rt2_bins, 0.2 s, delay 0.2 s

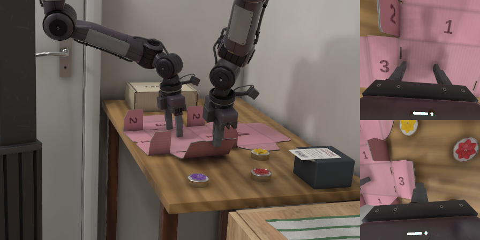R 395 -188 73, 14 23 -96, -17 -95 -25, 0. L 452 106 16, 14 -2 -99, -17 -98 0, 70. Base. Camera -569 -1399 581, 55 79 -28, 83 -55 6

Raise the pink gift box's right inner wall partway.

0 133 149 141 126 117 125 255 128 128 128 128 128 128 93 128 128 128
